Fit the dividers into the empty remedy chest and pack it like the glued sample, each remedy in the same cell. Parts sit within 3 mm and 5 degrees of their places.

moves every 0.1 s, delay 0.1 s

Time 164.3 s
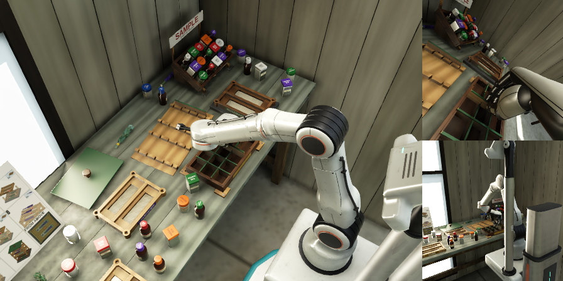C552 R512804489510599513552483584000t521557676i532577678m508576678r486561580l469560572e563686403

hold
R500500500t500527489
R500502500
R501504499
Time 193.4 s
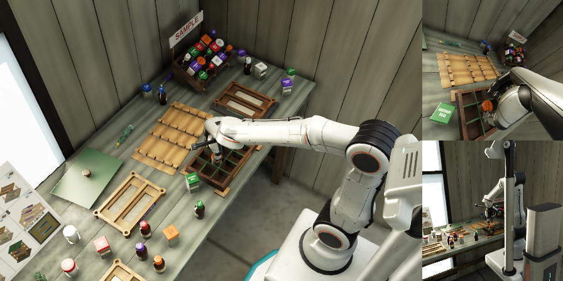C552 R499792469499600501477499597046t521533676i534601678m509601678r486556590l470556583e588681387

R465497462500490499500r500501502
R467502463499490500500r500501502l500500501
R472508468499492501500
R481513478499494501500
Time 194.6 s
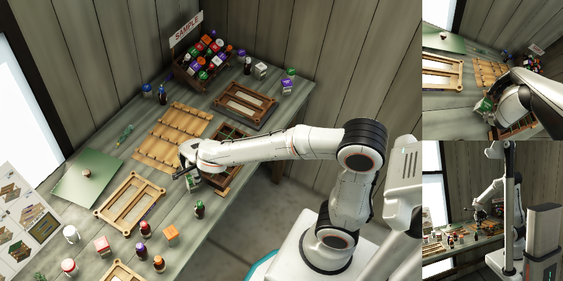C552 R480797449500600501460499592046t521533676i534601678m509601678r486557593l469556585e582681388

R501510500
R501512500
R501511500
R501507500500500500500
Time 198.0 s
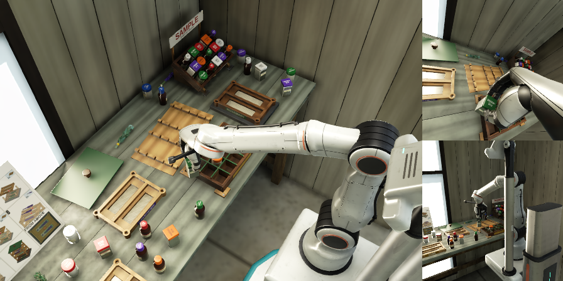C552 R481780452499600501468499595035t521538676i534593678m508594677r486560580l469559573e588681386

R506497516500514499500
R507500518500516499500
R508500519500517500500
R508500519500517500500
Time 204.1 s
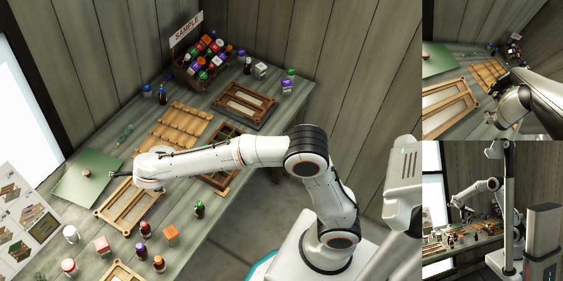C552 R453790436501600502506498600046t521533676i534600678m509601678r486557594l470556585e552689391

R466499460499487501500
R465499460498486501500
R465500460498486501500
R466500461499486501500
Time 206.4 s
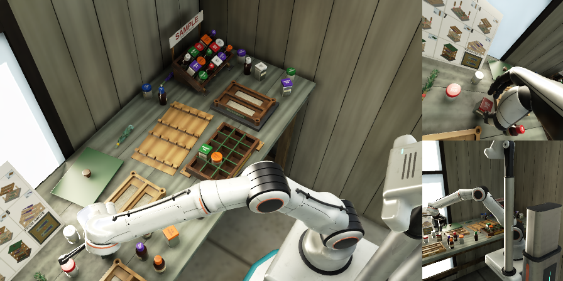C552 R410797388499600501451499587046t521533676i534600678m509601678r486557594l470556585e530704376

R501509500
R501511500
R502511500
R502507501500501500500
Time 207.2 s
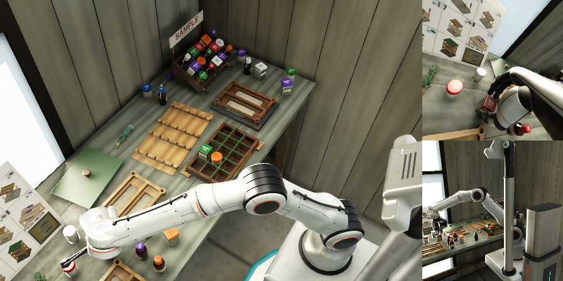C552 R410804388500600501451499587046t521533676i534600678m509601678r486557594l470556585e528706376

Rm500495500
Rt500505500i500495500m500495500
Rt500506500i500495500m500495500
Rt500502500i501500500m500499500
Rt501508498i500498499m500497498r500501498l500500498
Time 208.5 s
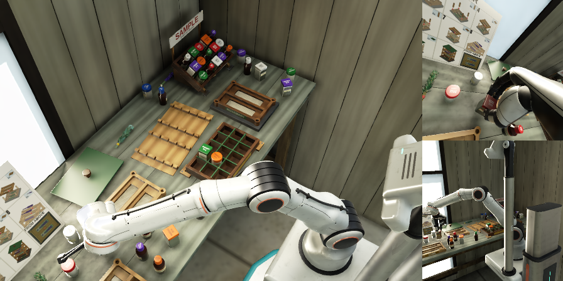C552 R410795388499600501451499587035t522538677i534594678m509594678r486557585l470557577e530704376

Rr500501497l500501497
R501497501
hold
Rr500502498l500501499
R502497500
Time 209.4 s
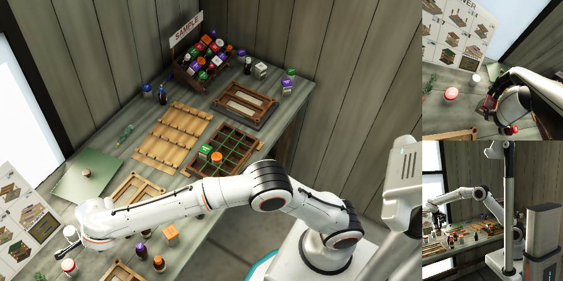C552 R410789388500600501451499587035t522538677i534594678m509594678r486560580l469559573e531703377

R526473525500497500500
R535484534500496500500
R540493538499495500500
R540497539500495499500
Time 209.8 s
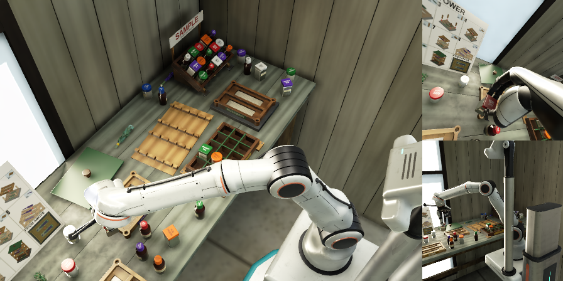C552 R420779399499600501447499585035t522538677i534594678m509594678r485561579l469560573e544693382

R540499539500495499500
R541499538500495500500
R541498539500495500500
R541498539501496500500
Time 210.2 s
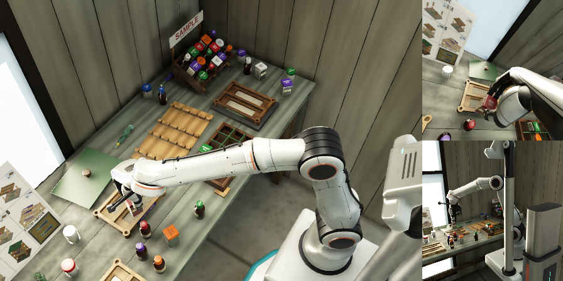C552 R437779416499600500440500580035t522538677i534594678m509594678r485561579l469560573e561685387

R540499539501496500500
R541499540500495499500
R541499540500495499500
R540499539501495500500
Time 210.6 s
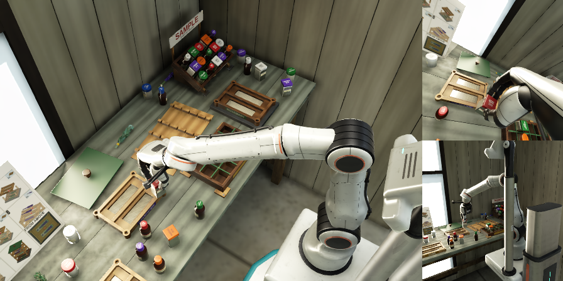C552 R455779433500600500434500575035t522538677i534594678m509594678r485561579l469560573e577682389

R540499539501495500500
R539498538500496500500
R537499536501496499500
R534499533501496499500
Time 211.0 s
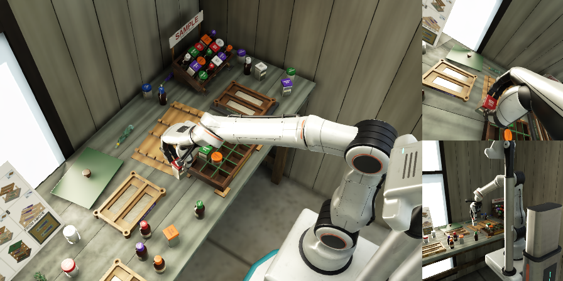C552 R472779450499600500428499570035t522538677i534594678m509594678r485561579l469560573e588681386

R532499531501496499500
R531499530501497499500
R529499529501497500500
R529500529501496500500
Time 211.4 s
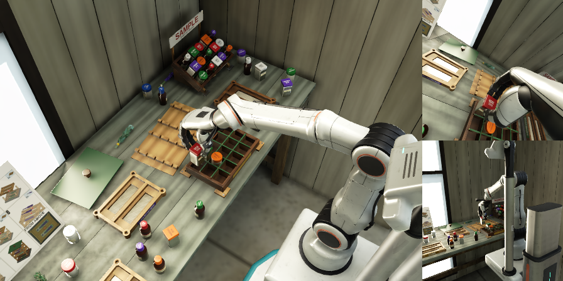C552 R487778465500600501424499565035t522538677i534594678m509594678r485561579l469560573e591681384

R530500529501496499500
R531500530500496499500
R532500531500496499500
R533500533501496499500
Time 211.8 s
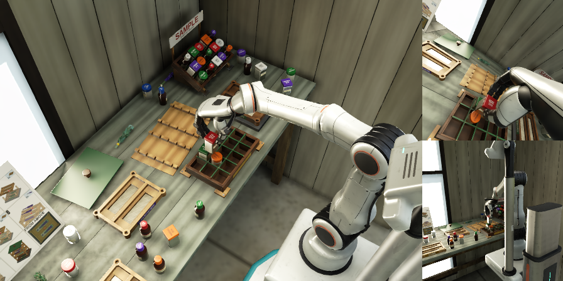C552 R500779477500600500420499560035t522538677i534594678m509594678r485561579l469560573e590681384

R533504532501496500500t502518496
R530511529500496500500
R520519519
R510524509501499499500
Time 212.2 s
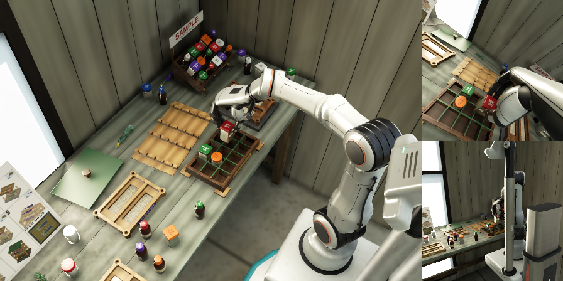C552 R514781491499600500416499555035t522538677i534594678m509594678r485561579l469560573e587681390

R504522502
R501516500
R500508499
hold
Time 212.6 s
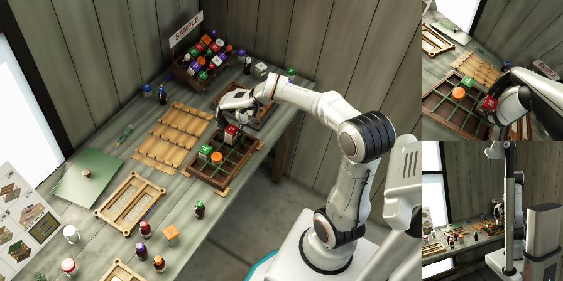C552 R516790494500600501416499554035t522538677i534594678m509594678r485561579l469560573e585681395

hold
hold
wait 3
R500500499
hold
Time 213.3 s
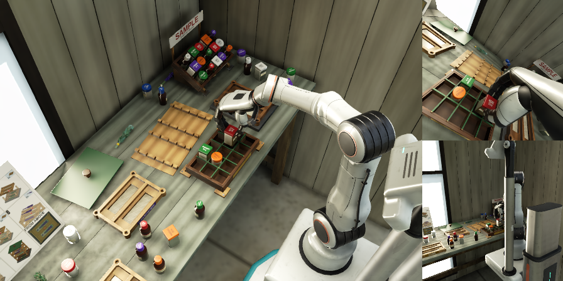C552 R516791494500600501416499554035t522538677i534594678m509594678r485561579l469560573e585681395

hold
hold
R500503500
R500507500500500501500
R500513500
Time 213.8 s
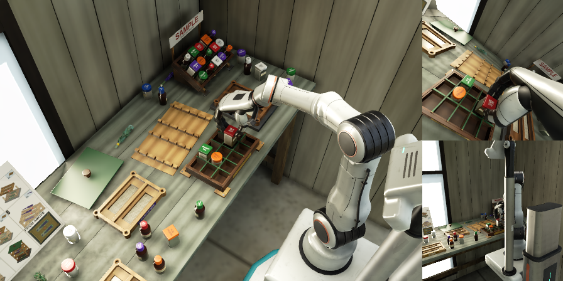C552 R516792494500600501416499554035t522538677i534594678m509594678r485561579l469560573e585681395

R500517500
R500518499
R501514499
R501509500
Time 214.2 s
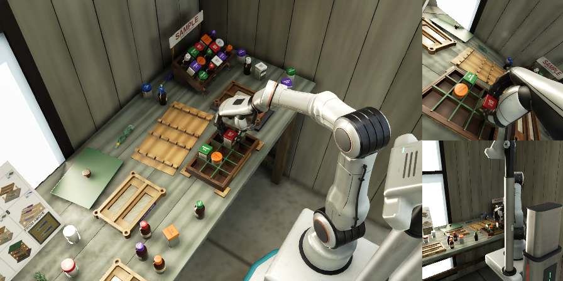C552 R516799494499600501416499554035t522538677i534594678m509594678r485561579l469560573e583682398

R500506500
hold
hold
R501499499
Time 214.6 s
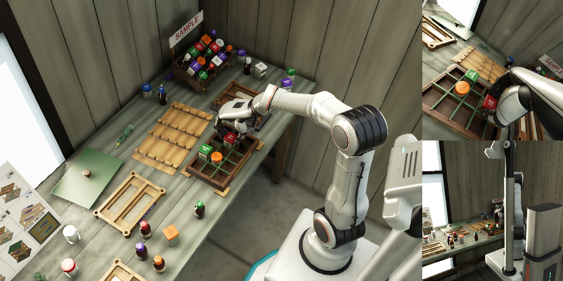C552 R516802494499600501416499554035t522538677i534594678m509594678r485561579l469560573e583682400

hold
Rt501513497i499493499m499493498
Rt500505499i500498499m500498499
Rt500499500i500501500m500501500
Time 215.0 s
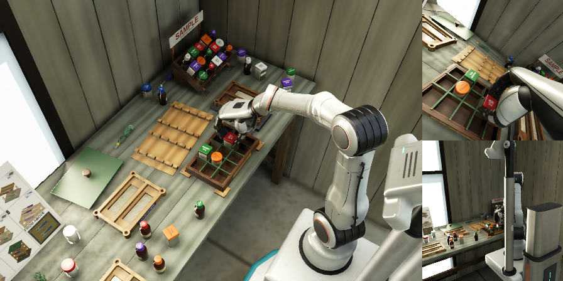C552 R516802494499600501416499554035t522538677i534595678m509594678r485561579l469560573e583682400

Rt500499500i500501500m500501500
Rt500498500i500502500m500502500
Rt500498500i500502500m500502500
Rt500497500i500503500m500503500
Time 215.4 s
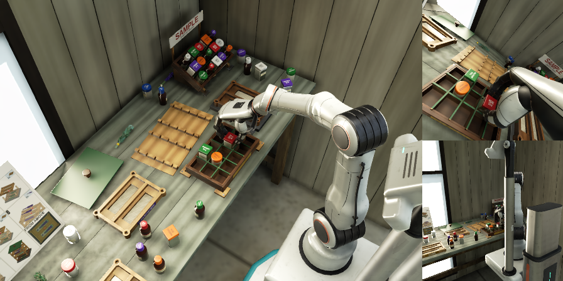C552 R516802494499600501416499554039t522536677i534597678m509597678r485561579l469560573e583682400

Rt500498500i500501500m500502500
R500499500r500498503l501498503
R500493500r500499505l500498504
R500486499t500498500i500502500m500502500r500497510l501497508
R499476496500501500500l500499505
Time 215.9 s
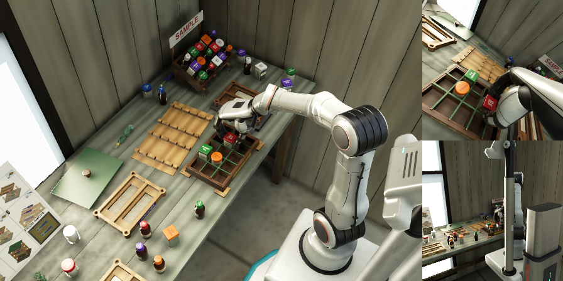C552 R516801494499600501416499554043t522534677i534598678m509599678r486560582l469558575e583682400

R496471490t500499500r500500505l500500504
R489478478500502500500r500500503l501500502
R483490467499504500500r500500503l501500502
R480497461499504500500l501500502
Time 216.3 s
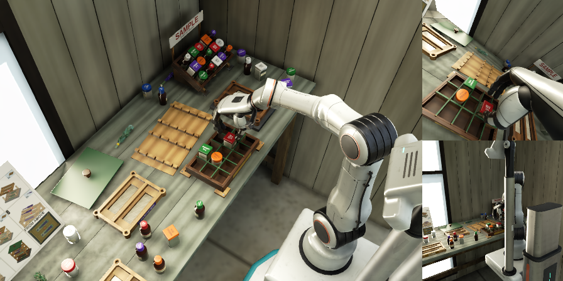C552 R513791489499600501417498556047t521532677i534600678m509601678r486558590l469557581e586681391

R480499462500504500500r500499502l501500502
R481499465500504500500
R483499468499504500500l501499501
R485500471499503500500
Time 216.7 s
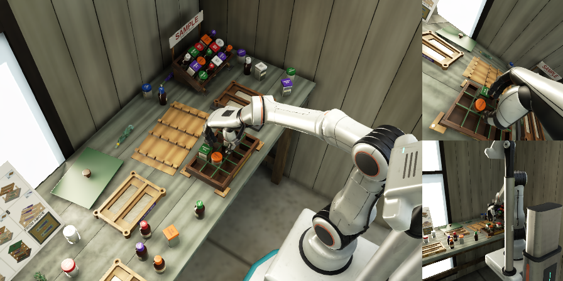C552 R504790473499600502421498561047t522532677i534600678m509601678r486557593l470556584e592681382

R486500472499503500500
R486499473499503500500
R486499474499503500500
R486500474499503500500
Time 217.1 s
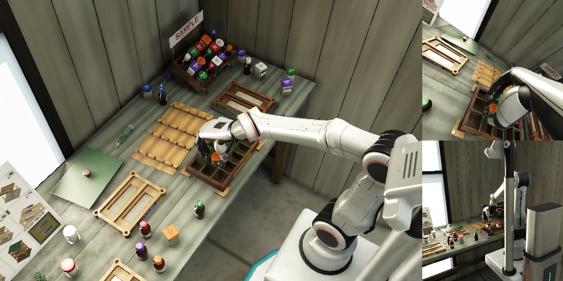C552 R498790460500600502424499565047t522532677i534600678m509601678r486557594l470556584e596681379

R486500473499503501500
R486500472499503501500
R485500470499503500500
R482500466499504500500
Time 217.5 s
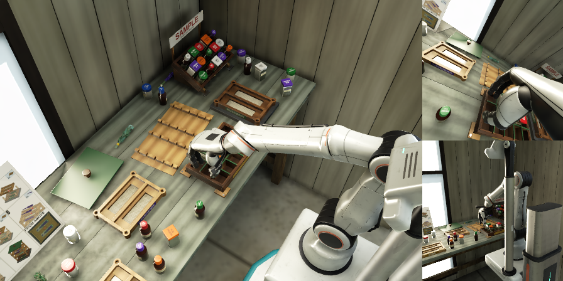C552 R492790448499600501427498569047t522532677i534600678m509601678r486557594l470556584e599682379

R480500462499504500500
R478500458499505500500
R476500455499505500500
R475500453499505500500
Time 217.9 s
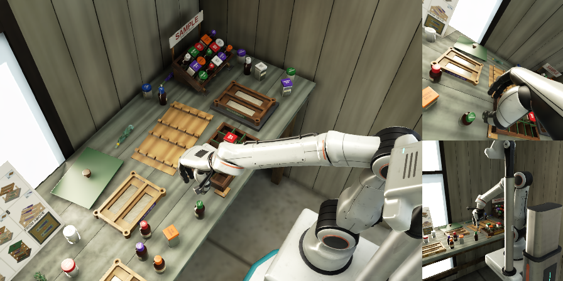C552 R483790432500600502432499574047t522532677i534600678m509601678r486557594l470556584e599681383

R475500452499505500500
R475500453498505500500
R475501454498505499500
R479508462498504499500
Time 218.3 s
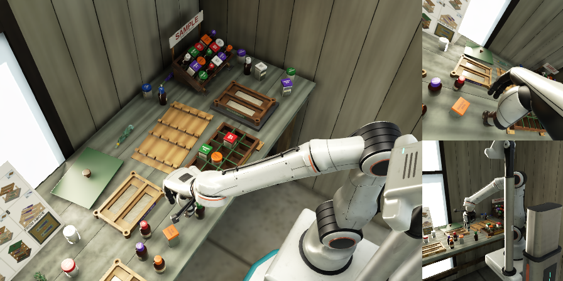C552 R471790411499600502439498579047t522532677i534600678m509601678r486557594l470556584e589681386

R485516471498503500500
R493518485
R498514495
R501508500
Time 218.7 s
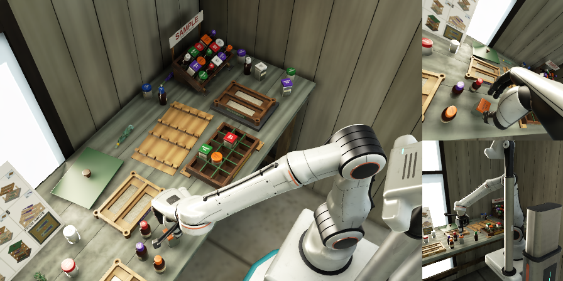C552 R464795397500600501443499582047t522532677i534600678m509601678r486557594l470556584e578682384

hold
hold
R501499501
hold
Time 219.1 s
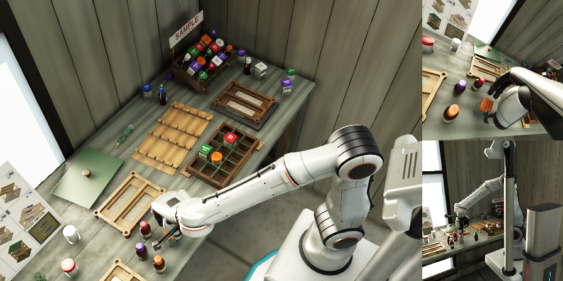C552 R464797397500600500443500582047t522532677i534600678m509601678r486557594l470556584e577682384

hold
R501499501
R502499502
hold
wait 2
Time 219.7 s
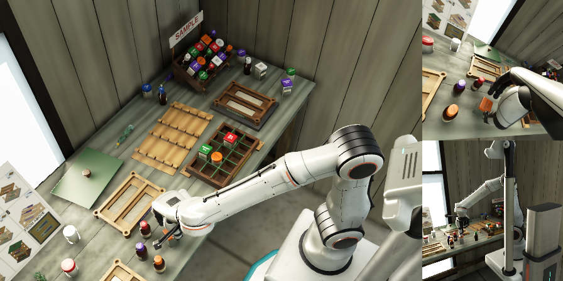C552 R464797397500600500443500582047t522532677i534600678m509601678r486557594l470556584e577682384

R500502501
R500506500
R501510500
R501512500
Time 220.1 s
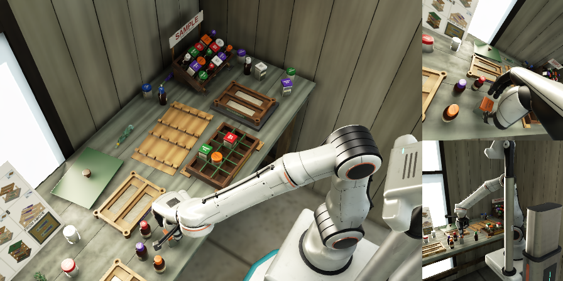C552 R464799397500600500443500582047t522532677i534600678m509601678r486557594l470556584e576682384

R501511501
R501507501
hold
R501500500
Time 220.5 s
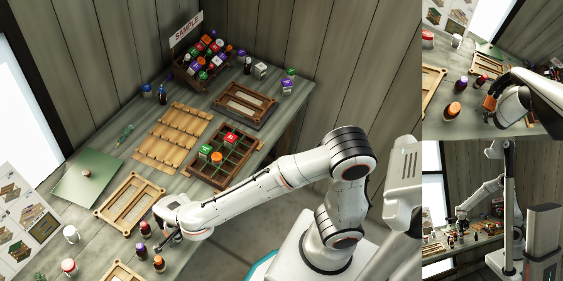C552 R464804397500600500443500582047t522532677i534600678m509601678r486557594l470556584e573682384

Rt500504500i500497500m500497500
Rt500506500i500495500m500494500
Rt500506500i500495500
Rt500505500i500495500m500494500
Rt500501500i500499500m500499500
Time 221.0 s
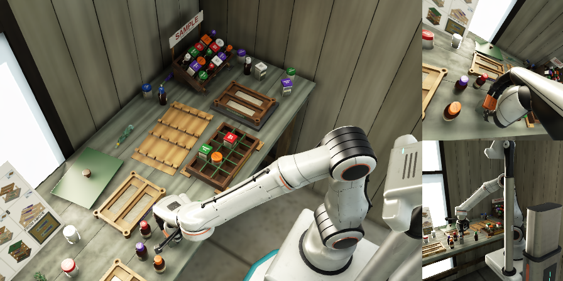C552 R464804397500600500443500582038t522537677i534596678m509596678r486557594l470556584e573682384

Rt500508498i499497499m500497498r500500498l500500499
Rt501515496i499494498m499494497r500500496l500500496
Rt501518495i499492498m499492497r500500496l501501496
R501498501r500500496l501501496
R501494501t501517496i499491498m500491497r500500496l501501496
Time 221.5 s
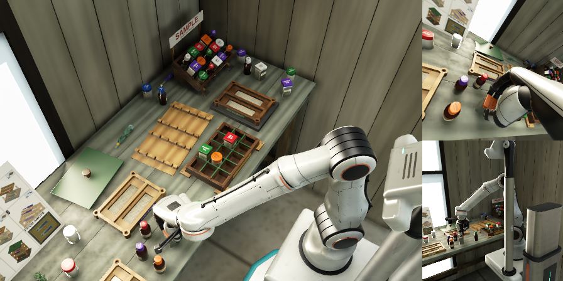C552 R464804397500600500443500582035t522539676i534595678m509595678r486557590l470556581e573682384

R501489501r500501496
R501481500r500501496l500501497
R501475500r500501496l500501497
R501478500
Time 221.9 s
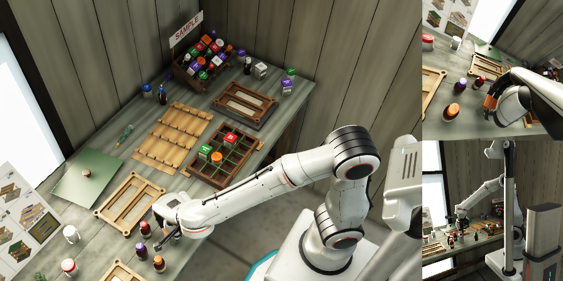C552 R464799397500600500443500582035t522539676i534595678m509595678r486557585l470557577e576682384

R500485501r500501497l500501497
R500493501
Rr499502498l500501498
hold
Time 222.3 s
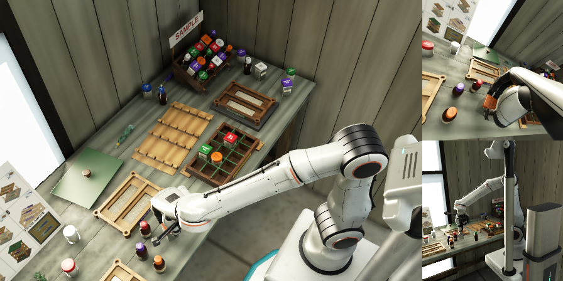C552 R464792397500600500443500582035t522539676i534595678m509595678r486558581l469559573e579681384

hold
R501493501r500502499
R502485503500501500500
R505474509500503500500
R508468517500505500500
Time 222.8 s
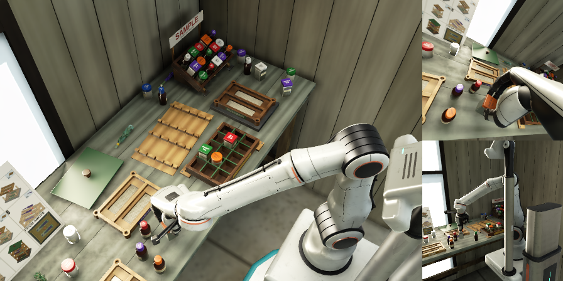C552 R464789398500600500443500582035t522539676i534595678m509595678r486561580l469559572e581681385

R513474531500510500500
R518485543500514500500
R520494549500516500500
R521498550500516499500
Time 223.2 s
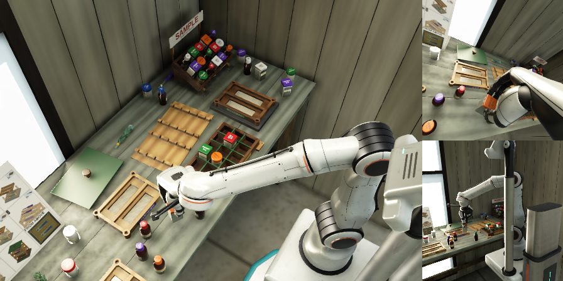C552 R469779411499600500456500590035t522539676i534595678m509595678r486561580l469559572e587681386

R521500551501517499500
R522500552502517500500
R521500551502517500500
R521500551501517499500
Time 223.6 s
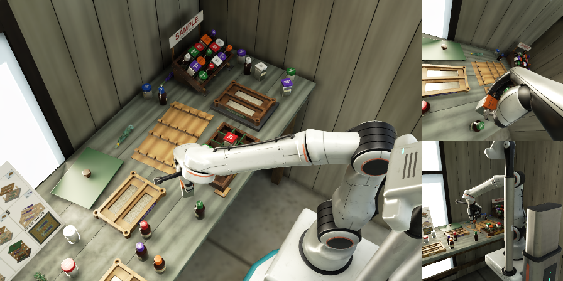C552 R478778433499600499479500598035t522539676i534595678m509595678r486561580l469559572e588681386

R521500552501517499500
R522500552502517499500
R522500551502517499500
R521501551502517499500
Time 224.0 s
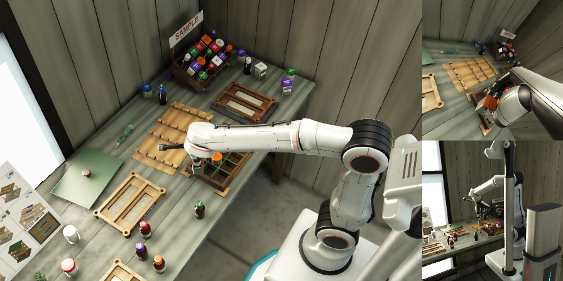C552 R487778455499600499504501600035t522539676i534595678m509595678r486561580l469559572e584681388

R521500552502517499500
R521500552502517500500
R521500551502517500500
R521501550501517499500
